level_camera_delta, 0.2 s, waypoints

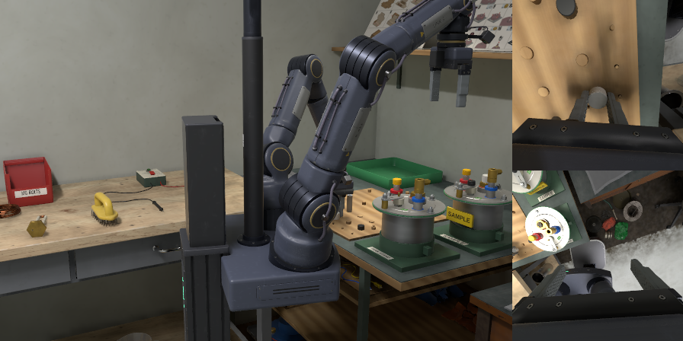R 455 160 1314, 0 100 0, 20 0 -98, 110. L 275 625 1847, 0 100 0, -98 0 -20, 30. Base. Camera 655, 0 25 97, 100 1 0

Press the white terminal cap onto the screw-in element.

R500500500500500500500 L504472496500500500471 B500500500
